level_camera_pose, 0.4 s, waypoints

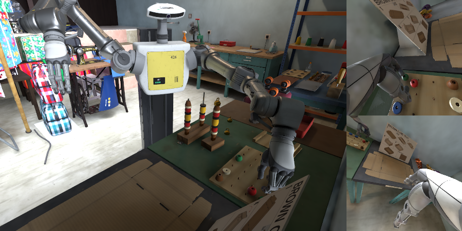R -375 227 695, 0 100 0, 34 0 -94, 104, tips 9 -10 133, 25 112 135, 7 113 135, -11 113 131. L 272 450 454, -22 97 3, 14 0 99, 20, tips 16 -25 122, 17 -75 124, 7 -47 80, -11 -43 72. Base. Camera 1305, 1 44 90, 100 -1 0
R406557424500600500534500406104t500500500i500500500m500500500r500500500 L568612363478597503514500599020t500500500i500500500m500500500r500500500 B500500500

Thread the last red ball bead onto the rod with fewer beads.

L565615364477597503513500599020r499500500
